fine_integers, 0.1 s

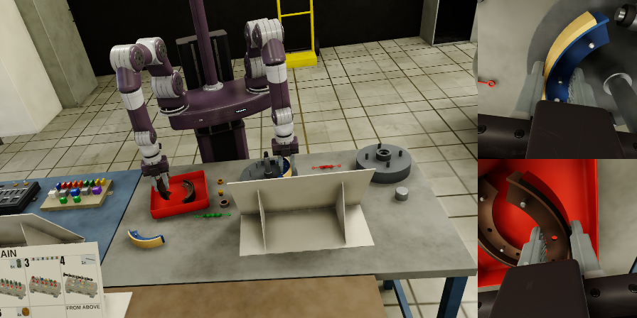R 284 -308 935, 1 0 -100, -8 -100 0, 31. L 378 173 938, 0 0 -100, -29 -96 0, 31. Base. Camera 1500 -162 1773, -83 12 -55, 23 96 -15
28431,-30758,93504,31348,-1222,130,3095,37754,17323,93838,-31073,4529,18,3098,0,0,0

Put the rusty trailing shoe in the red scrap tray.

28411,-30758,93553,31354,-1223,129,2100,37773,17342,93377,-31082,4532,-13,2095,5,-15,2
